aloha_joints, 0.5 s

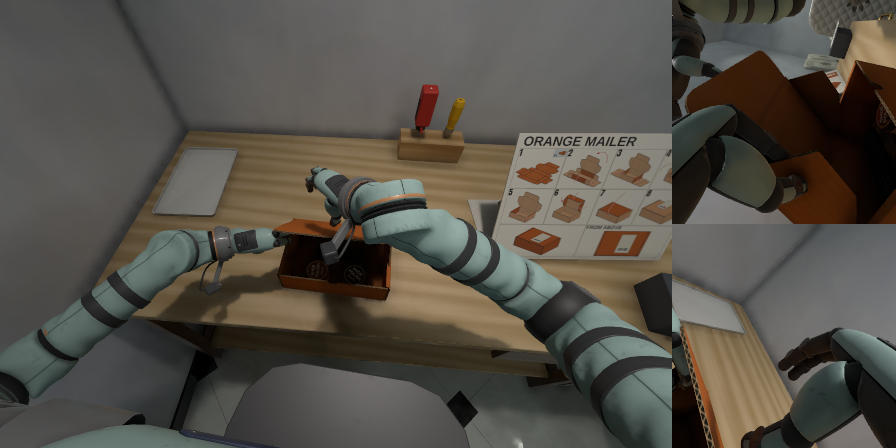R joints 50 17 -49 120 45 -94 68, 423 89 248, 26 22 -94, 72 60 34, 62, tips 13 2 105, 18 76 105, 3 76 105. L joints 2 48 -19 116 112 -36 -83, 407 166 139, 59 -41 -69, -4 85 -53, 0, tips 12 -29 104, 16 -39 104, 3 -42 103. Torso joints 272. Base. Head 9 50. Camera 116 14 639, 56 10 -82, 15 -99 -1
[0.034, 0.841, -0.326, 2.032, 1.957, -0.629, -1.456, 0.00, 0.012, -0.029, 0.104, 0.016, -0.039, 0.104, 0.003, -0.042, 0.103, 0.877, 0.301, -0.853, 2.086, 0.780, -1.641, 1.187, 0.77, 0.013, 0.002, 0.105, 0.018, 0.076, 0.105, 0.003, 0.076, 0.105, 0.272, 0.000, 0.000, 0.000, 0.153, 0.868]

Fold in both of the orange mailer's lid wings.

[0.036, 0.836, -0.326, 2.022, 1.969, -0.635, -1.461, 0.00, 0.019, -0.041, 0.100, 0.016, -0.030, 0.099, 0.004, -0.036, 0.099, 0.864, 0.296, -0.864, 2.092, 0.765, -1.646, 1.195, 0.77, 0.013, 0.001, 0.104, 0.017, 0.077, 0.105, 0.003, 0.076, 0.105, 0.272, 0.000, 0.000, 0.001, 0.155, 0.866]
